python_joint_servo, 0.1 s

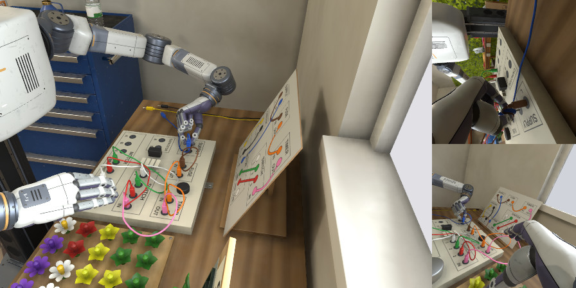R joints 15 64 -7 120 108 -52 -15, 463 -207 187, 4 56 -82, 67 60 44, 96, tips 15 -12 123, 21 106 124, 4 106 125, -13 107 122, -28 104 102. L joints 57 52 -63 81 130 -89 -154, 505 202 65, 24 -71 -66, 94 34 -2, 0, tips 15 -36 123, 16 -57 125, 7 -45 62, -10 -44 56, -22 -42 51. Torso joints 617. Base. Camera 850 -546 661, -26 76 -60, 94 34 2
right.servo_j([0.254, 1.123, -0.126, 2.088, 1.886, -0.900, -0.260])
right.gripper.move(0.096)
right.move_thumb(0.015, -0.012, 0.123)
right.move_index(0.021, 0.106, 0.124)
right.move_middle(0.004, 0.106, 0.125)
right.move_ring(-0.013, 0.107, 0.122)
right.move_little(-0.028, 0.104, 0.102)
left.servo_j([0.998, 0.911, -1.097, 1.415, 2.267, -1.561, -2.689])
left.gripper.move(0.000)
left.move_thumb(0.015, -0.036, 0.123)
left.move_index(0.016, -0.057, 0.125)
left.move_middle(0.007, -0.045, 0.062)
left.move_ring(-0.010, -0.044, 0.056)
left.move_little(-0.022, -0.042, 0.051)
torso.move(0.617)
base.move(0.000, 0.000, 0.000)

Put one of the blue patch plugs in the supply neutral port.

right.servo_j([0.258, 1.122, -0.129, 2.086, 1.884, -0.902, -0.259])
left.servo_j([0.995, 0.904, -1.097, 1.402, 2.271, -1.565, -2.695])
left.move_thumb(0.019, -0.064, 0.110)
left.move_index(0.022, -0.029, 0.110)
left.move_middle(0.006, -0.045, 0.063)
